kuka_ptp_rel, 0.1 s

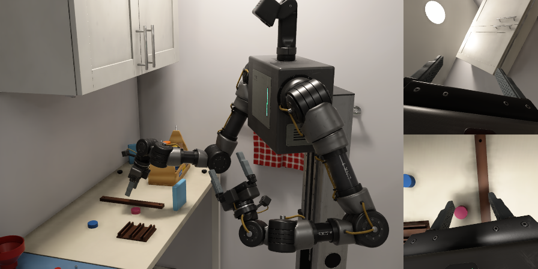R joints 21 3 -7 87 54 -84 150, 589 -335 84, 37 -14 -92, -33 -94 0, 72. L joints -25 22 9 121 -31 63 111, 303 239 379, 26 -59 77, 56 -55 -62, 110. Torso joints 935. Base. Camera 556 1429 824, -15 -95 -28, -99 16 -1

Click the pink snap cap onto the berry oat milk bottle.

R: PTP_REL {A1 -0.67, A2 -1.09, A3 -0.46, A4 -0.06, A5 0.30, A6 1.03, A7 -0.27}
L: PTP_REL {A1 0.00, A2 -0.02, A3 -0.05, A4 0.07, A5 -0.01, A6 -0.09, A7 -0.04}
